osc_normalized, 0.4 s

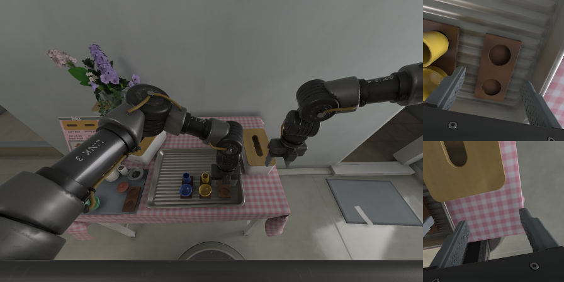R 451 -257 161, 0 0 -100, 4 -100 0, 68. L 421 -55 48, 0 0 -100, 1 -100 0, 74. Base. Head 0 50. Camera 127 -1 677, 64 0 -77, 0 -100 0

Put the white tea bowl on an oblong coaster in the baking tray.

[0.000, 0.000, 0.000, 0.000, 0.000, 0.000, -0.24, -0.044, 0.335, 0.212, -0.003, 0.004, 0.125, -0.35, 0.000, 0.000, 0.000, 0.000, 0.000]
